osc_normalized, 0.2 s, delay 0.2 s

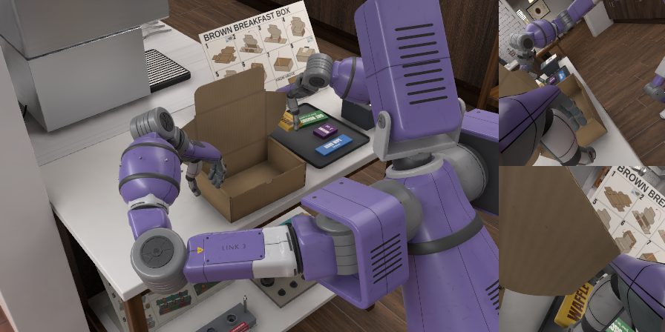R 656 -157 933, 0 0 -100, 100 1 0, 75, tips 16 3 125, 21 92 125, 4 93 125, -13 93 121. L 475 226 991, 0 0 -100, 0 100 0, 36, tips 15 -21 124, 21 -72 125, 4 -73 125, -12 -73 121. Base. Camera -370 709 1783, 65 -46 -60, -59 -81 -2

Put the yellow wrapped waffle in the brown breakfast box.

[-0.301, -0.022, 0.099, 0.000, 0.000, 0.000, -0.27, 0.000, 0.000, 0.000, 0.000, 0.000, 0.000, 0.000, 0.000, 0.000, 0.000, 0.000, 0.000, 0.000, 0.000, 0.000, 0.000, 0.000, 0.000, 0.24, 0.000, 0.000, 0.000, 0.000, 0.000, 0.000, 0.000, 0.000, 0.000, 0.000, 0.000, 0.000, 0.000, 0.000, 0.000]
